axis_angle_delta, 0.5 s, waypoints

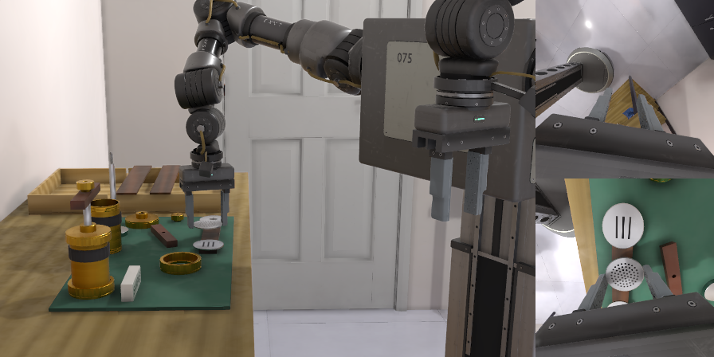R 292 -474 51, 0 -1 -100, 96 -29 0, 63. L 370 269 265, 0 0 -100, 100 -3 0, 43. Base. Camera 1001 803 483, -55 -81 -23, -83 56 0

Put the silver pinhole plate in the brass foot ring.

right position: 8.3 7.9 0.7; rotation: 0.01 0.01 1.00 43.5; gripper: 5.7
left position: 0.1 0.1 0.0; rotation: -0.70 0.71 -0.08 0.1
base: 0.0 0.0 0.0
